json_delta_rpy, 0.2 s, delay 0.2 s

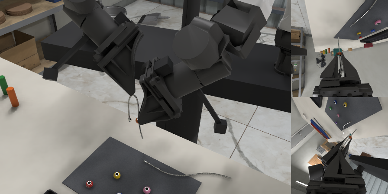R 418 -6 154, 15 81 -57, -80 -24 -55, 0. L 415 23 88, 23 -80 -56, 96 28 0, 13. Camera 816 183 475, -74 -29 -61, -36 93 0

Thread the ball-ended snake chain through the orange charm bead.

{"right": {"position": {"x": 4.5, "y": -5.9, "z": -11.4}, "rotation": {"roll": 0.1, "pitch": 0.6, "yaw": 0.1}}, "left": {"position": {"x": -0.5, "y": -5.3, "z": 0.1}, "rotation": {"roll": 3.1, "pitch": -4.0, "yaw": 1.5}, "grip": 0.15}}
